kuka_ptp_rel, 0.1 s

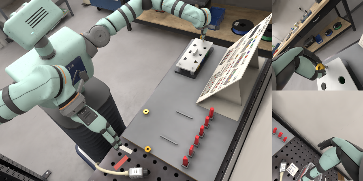R joints 134 62 -89 97 -114 95 -145, 525 -109 367, 0 0 -100, 100 0 0, 81, tips 13 -10 103, 18 89 104, 3 89 105. L joints 46 98 -47 81 106 -115 150, 400 665 109, 1 -2 -100, 39 -92 2, 18, tips 14 -24 104, 18 -55 105, 3 -56 105. Torso joints 219. Base. Camera 823 -190 866, -51 38 -78, 75 64 -18

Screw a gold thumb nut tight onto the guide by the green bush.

L: PTP_REL {A1 0.16, A2 -0.37, A3 -0.03, A4 -0.97, A5 -0.03, A6 -0.19, A7 -0.06}
L: GRIP(3.3)
